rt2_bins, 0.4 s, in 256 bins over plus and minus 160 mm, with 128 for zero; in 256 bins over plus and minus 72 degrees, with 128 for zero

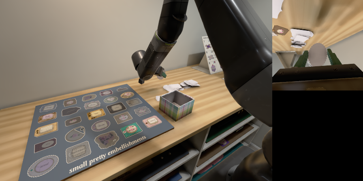R 669 -158 96, 28 -77 -58, 94 35 0, 60. Base. Camera 84 320 403, 77 -41 -49, -48 -88 -1

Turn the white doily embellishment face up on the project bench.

0 141 159 86 100 118 128 120 128 128 128
